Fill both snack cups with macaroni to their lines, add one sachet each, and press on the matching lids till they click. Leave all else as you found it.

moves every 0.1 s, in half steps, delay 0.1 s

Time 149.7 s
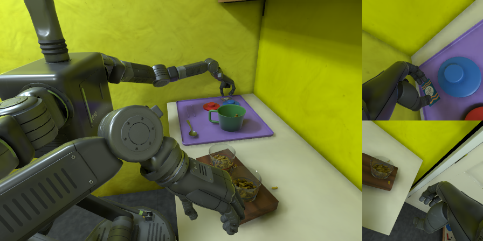C530 R509583309500600500600500501040t515519624i521575625m505574625r488574622l473577609e424546259 L566624540498599512402500481032t515477624i523430625m506430625r490460566l479461560e469577507

hold
hold
hold
hold
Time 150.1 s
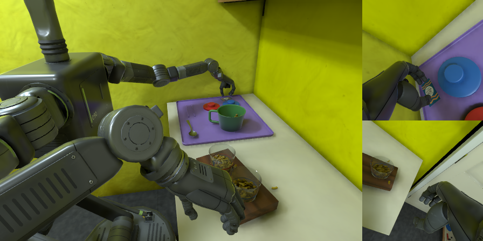C530 R509583309500600500600500501040t515519624i521575625m505574625r488574622l473577609e424546259 L566624540498599512402500481032t515477624i523430625m506430625r490460566l479461560e469577507

hold
hold
hold
hold
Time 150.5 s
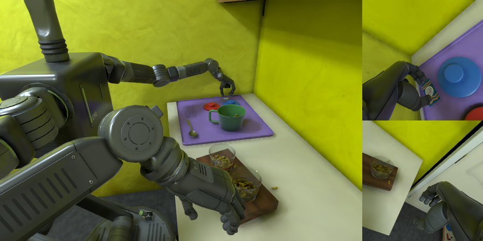C530 R509583309500600500600500501040t515519624i521575625m505574625r488574622l473577609e424546259 L566624540498599512402500481032t515477624i523430625m506430625r490460566l479461560e469577507

hold
hold
hold
hold
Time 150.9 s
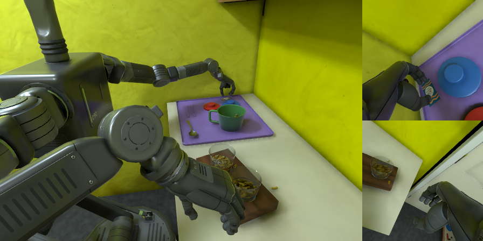C530 R509583309500600500600500501040t515519624i521575625m505574625r488574622l473577609e424546259 L566624540498599512402500481032t515477624i523430625m506430625r490460566l479461560e469577507

hold
hold
hold
hold
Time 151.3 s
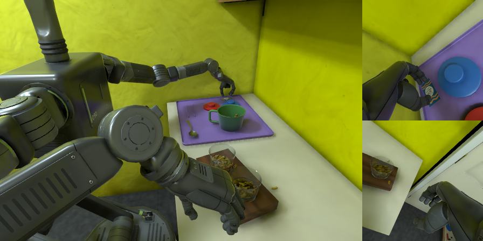C530 R509583309500600500600500501040t515519624i521575625m505574625r488574622l473577609e424546259 L566624540498599512402500481032t515477624i523430625m506430625r490460566l479461560e469577507

hold
hold
hold
hold
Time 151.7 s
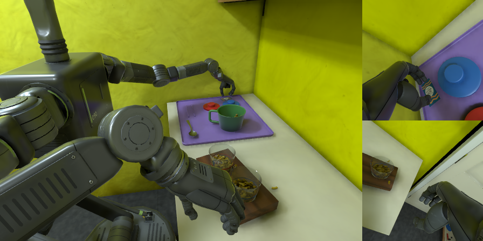C530 R509583309500600500600500501040t515519624i521575625m505574625r488574622l473577609e424546259 L566624540498599512402500481032t515477624i523430625m506430625r490460566l479461560e469577507

hold
hold
hold
hold
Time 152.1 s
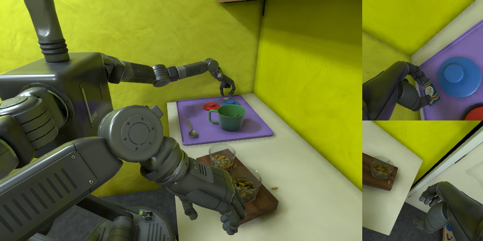C530 R509583309500600500600500501040t515519624i521575625m505574625r488574622l473577609e424546259 L566624540498599512402500481032t515477624i523430625m506430625r490460566l479461560e469577507

hold
hold
hold
hold
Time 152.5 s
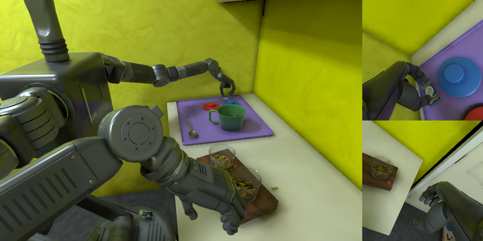C530 R509583309500600500600500501040t515519624i521575625m505574625r488574622l473577609e424546259 L566624540498599512402500481032t515477624i523430625m506430625r490460566l479461560e469577507

hold
hold
hold
hold
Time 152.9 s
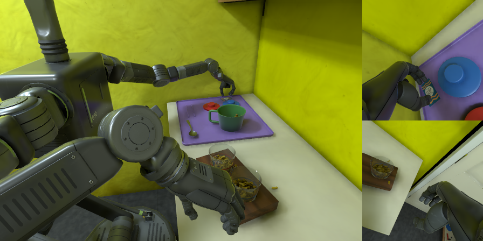C530 R509583309500600500600500501040t515519624i521575625m505574625r488574622l473577609e424546259 L566624540498599512402500481032t515477624i523430625m506430625r490460566l479461560e469577507

hold
hold
hold
hold
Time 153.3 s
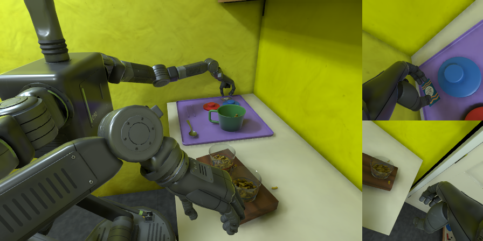C530 R509583309500600500600500501040t515519624i521575625m505574625r488574622l473577609e424546259 L566624540498599512402500481032t515477624i523430625m506430625r490460566l479461560e469577507

hold
hold
hold
hold
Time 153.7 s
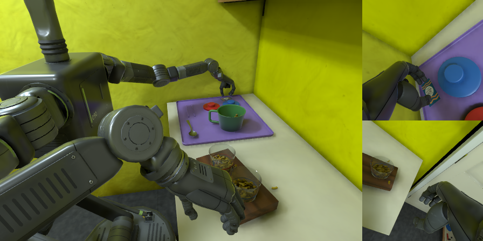C530 R509583309500600500600500501040t515519624i521575625m505574625r488574622l473577609e424546259 L566624540498599512402500481032t515477624i523430625m506430625r490460566l479461560e469577507

hold
L498498499
L498502499
L499506502
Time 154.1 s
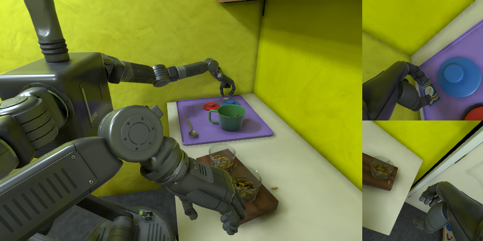C530 R509583309500600500600500501040t515519624i521575625m505574625r488574622l473577609e424546259 L566624540498599512402500481032t515477624i523430625m506430625r490460566l479461560e469577507

L501508503
L501508503
L501510503
L499510502
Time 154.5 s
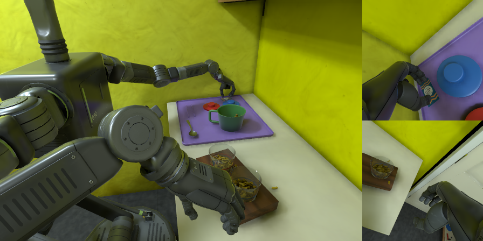C530 R509583309500600500600500501040t515519624i521575625m505574625r488574622l473577609e424546259 L566626541498599512402500481032t515477624i523430625m506430625r490460566l479461560e470577506

L500508500
L500508500
L500508500
L497510501
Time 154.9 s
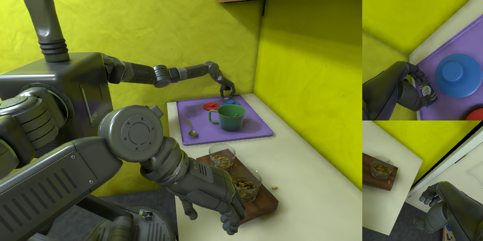C530 R509583309500600500600500501040t515519624i521575625m505574625r488574622l473577609e424546259 L567628541498599512402500481032t515477624i523430625m506430625r490460566l479461560e471577505

L498510499
L498510499
L498498499
hold
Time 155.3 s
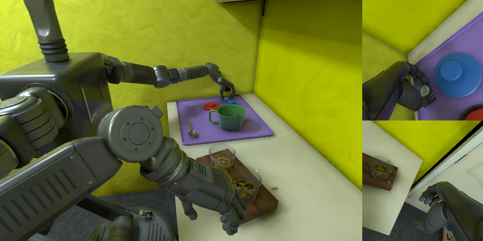C530 R509583309500600500600500501040t515519624i521575625m505574625r488574622l473577609e424546259 L567630541499599512402501481031t515477624i523431625m506430625r490460566l479461560e471578505

L499498502
hold
hold
hold
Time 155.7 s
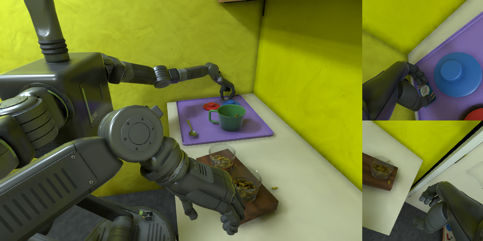C530 R509583309500600500600500501040t515519624i521575625m505574625r488574622l473577609e424546259 L566630541498599512402500481032t515477624i523430625m506430625r490460566l479461560e471578505

L500500500i501499501
L500502500t500497500i500501500m500502500
Lt500495500i500504500m500505500
Li500504500
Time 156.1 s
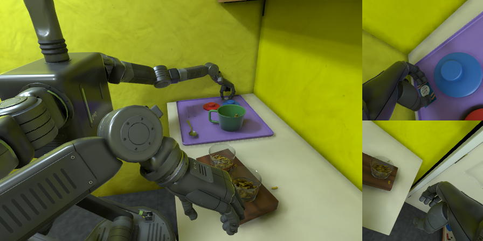C530 R509583309500600500600500501040t515519624i521575625m505574625r488574622l473577609e424546259 L567630541498599512402501481030t515476624i524431625m506430625r490460566l479461560e471578505

Lt500495500m500505500
Lt500495500i500504500m500505500
Lt500495500i500505500m500505500
Lt500496500i500505500m500505500
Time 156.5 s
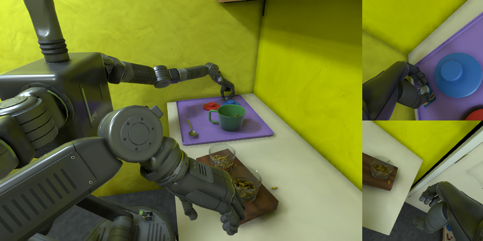C530 R509583309500600500600500501040t515519624i521575625m505574625r488574622l473577609e424546259 L567630541499599512402501481020t515470624i524434625m506437625r490460566l479461560e471578505

Lt500495500i500505500m500505500
Lt500495500i500506500m500505500
Lt500495500i500506500m500505500
Lt500495500i500507500m500505500
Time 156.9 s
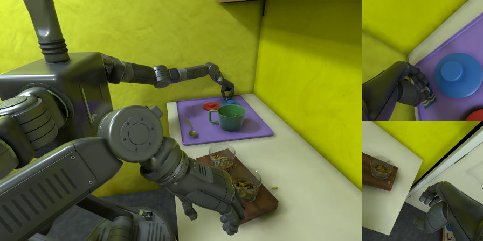C530 R509583309500600500600500501040t515519624i521575625m505574625r488574622l473577609e424546259 L567630541499599512402501481009t515465625i524439626m506443625r490460566l479461560e471578505

Lt500495500i500508499m500505500
Lt500494500i500508499m500505500
Lt500494500i500508499m500505500
Lt500493499i499507499m500506499
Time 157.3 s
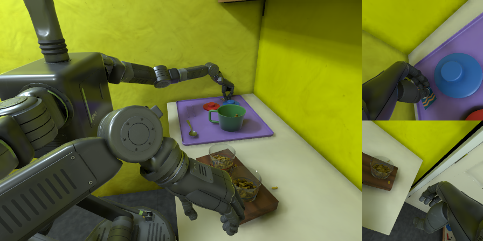C530 R509583309500600500600500501040t515519624i521575625m505574625r488574622l473577609e424546259 L567630541499599512402501481000t515461625i524446626m506448626r490460566l479461560e471578505

Lt500493499i499507498m500505499
Lt500492498i498504499m499504498
Lt501485495i498507498m499508496r500500498l500500498
Lt502478491i497509496m498511494r500500497l501500497
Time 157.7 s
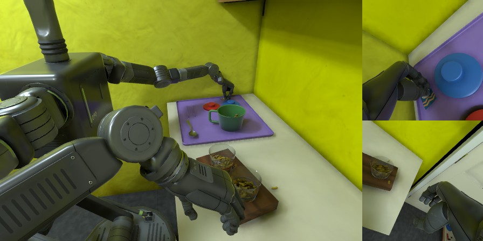C530 R509583309500600500600500501040t515519624i521575625m505574625r488574622l473577609e424546259 L567629541499599512402501481000t515461626i524449626m507448627r490460566l479461560e471578505

Lt502477491i497510496m499512494
Lr500500497l501499497
Lr500500497
Ll500500498
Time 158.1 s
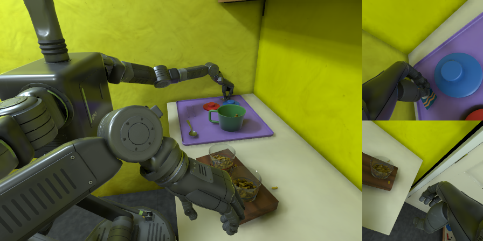C530 R509583309500600500600500501040t515519624i521575625m505574625r488574622l473577609e424546259 L567630541498599512402501481000t517462626i525449626m509449626r490460563l479460556e471578505

Lt500475491r500500497l500500498
Ll500500498
Lr500499497l500499498
Ll500499498
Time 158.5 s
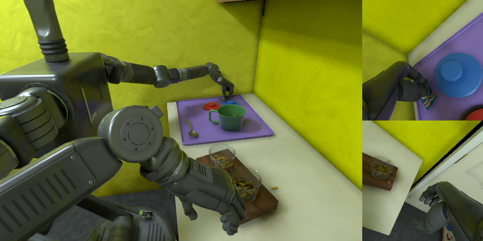C530 R509583309500600500600500501040t515519624i521575625m505574625r488574622l473577609e424546259 L567630541498599512402501481000t517463626i524449626m509449627r490460559l479460554e471578505

Lr500499498
Ll500499498
Lr499499499
Ll500499499
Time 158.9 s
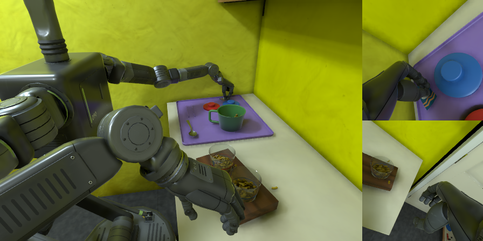C530 R509583309500600500600500501040t515519624i521575625m505574625r488574622l473577609e424546259 L567630541498599512402501481000t517463626i525449626m509449627r490459557l478459551e471578505

Lr500499499
Lr500499499
L497500501
L496490498r500499499
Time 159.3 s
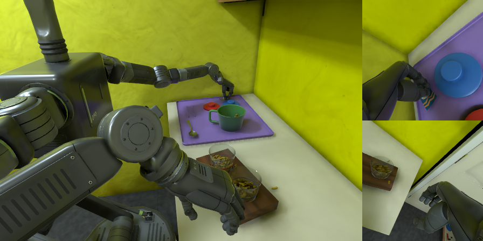C530 R509583309500600500600500501040t515519624i521575625m505574625r488574622l473577609e424546259 L567630541498599512402501481000t517463626i524450626m509449627r490458556l478458551e471578505

L496476498
L497460496
L497446496
L496442496
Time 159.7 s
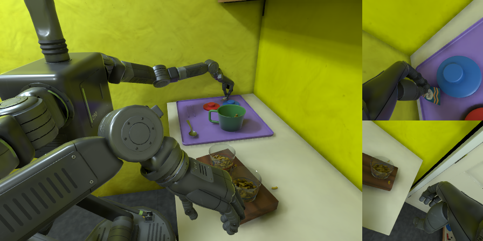C530 R509583309499600500600501501040t515519624i521575625m505574625r488574622l473577609e424546259 L566624540498599512402500481000t515456625i524452625m509450626r490457556l478458551e470577506

L496446496
L497456496
L497468496
L499482497
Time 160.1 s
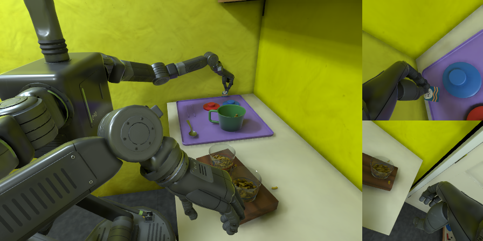C530 R509583309500600500600500501040t515519624i521575625m505574625r488574622l473577609e424546259 L566614540498599512402501481000t515456625i524451625m508450626r490457556l478458551e469575509

L498492499
hold
hold
hold
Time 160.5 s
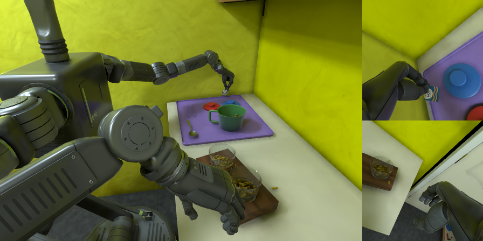C530 R509583309500600500600500501040t515519624i521575625m505574625r488574622l473577609e424546259 L566613539498599512402500481000t515456625i524451625m508450626r490457556l478458551e469574509

hold
hold
hold
hold
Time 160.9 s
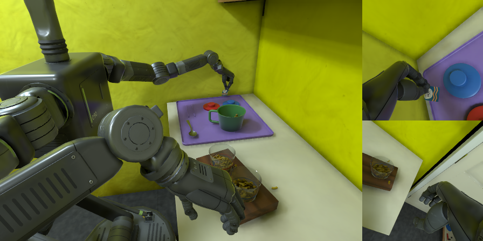C530 R509583309500600500600500501040t515519624i521575625m505574625r488574622l473577609e424546259 L566613539498599512402500481000t515456625i524451625m508450626r490457556l478458551e469574509

hold
hold
hold
hold
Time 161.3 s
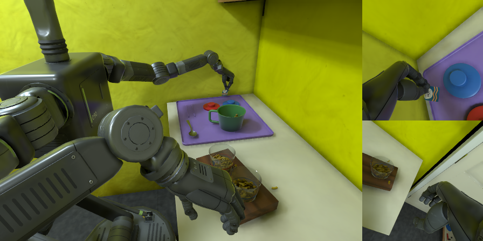C530 R509583309500600500600500501040t515519624i521575625m505574625r488574622l473577609e424546259 L566613539498599512402500481000t515456625i524451625m508450626r490457556l478458551e469574509

hold
hold
hold
hold
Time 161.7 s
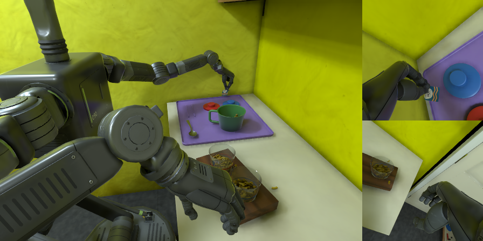C530 R509583309500600500600500501040t515519624i521575625m505574625r488574622l473577609e424546259 L566613539498599512402500481000t515456625i524451625m508450626r490457556l478458551e469574509

hold
hold
hold
hold
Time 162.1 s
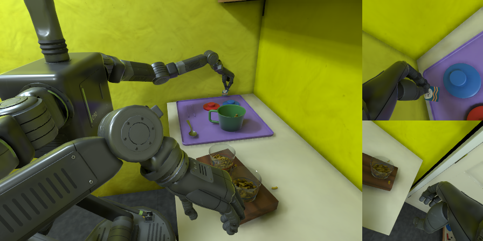C530 R509583309500600500600500501040t515519624i521575625m505574625r488574622l473577609e424546259 L566613539498599512402500481000t515456625i524451625m508450626r490457556l478458551e469574509

hold
hold
hold
hold
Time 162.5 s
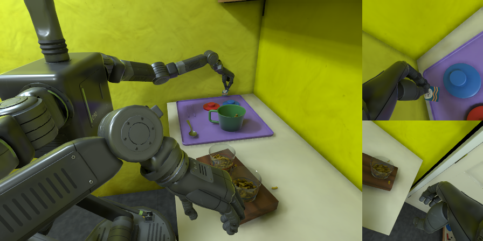C530 R509583309500600500600500501040t515519624i521575625m505574625r488574622l473577609e424546259 L566613539498599512402500481000t515456625i524451625m508450626r490457556l478458551e469574509

hold
hold
hold
hold
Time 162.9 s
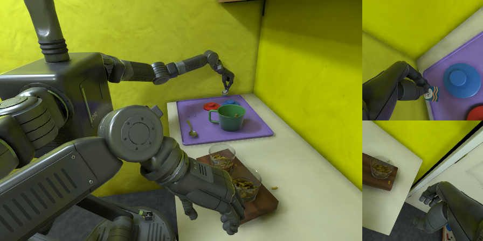C530 R509583309500600500600500501040t515519624i521575625m505574625r488574622l473577609e424546259 L566613539498599512402500481000t515456625i524451625m508450626r490457556l478458551e469574509

hold
hold
hold
hold
